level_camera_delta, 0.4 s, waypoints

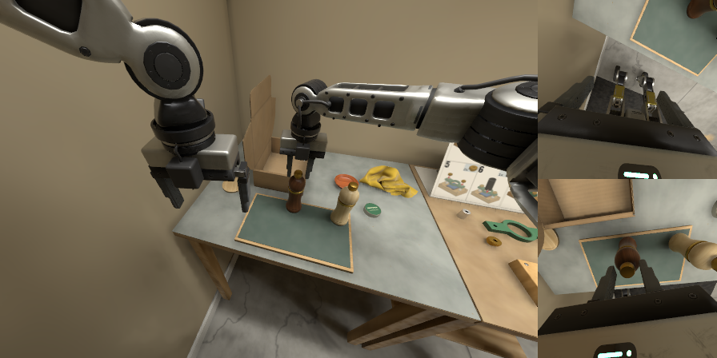R 85 336 394, 0 100 0, 99 0 -17, 41. L -101 240 204, 0 100 0, 100 0 -7, 110. Base. Camera 508, 0 67 74, 100 0 0

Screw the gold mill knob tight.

R500500500500419499460 B500500500
